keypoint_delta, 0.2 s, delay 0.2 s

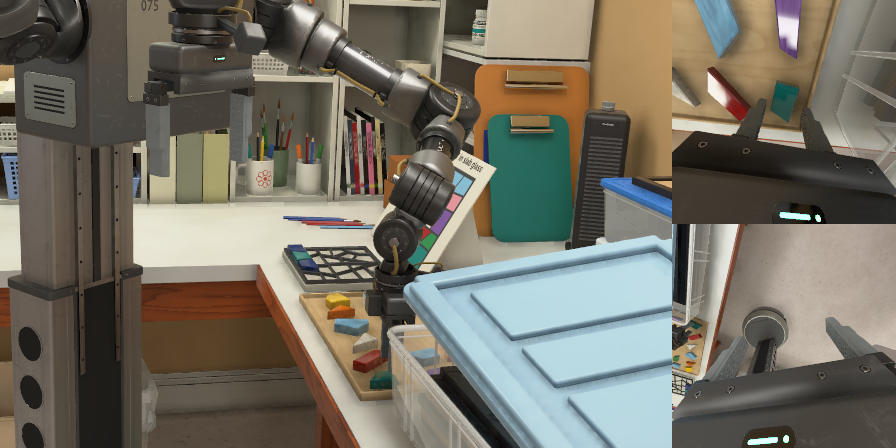R -135 205 1039, 0 100 0, -59 0 -81, 110. L 120 618 1512, 0 100 0, 15 0 -99, 48. Base. Camera 673, 1 25 97, 100 -5 0

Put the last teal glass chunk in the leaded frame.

R500500500 L499524501 B500500500
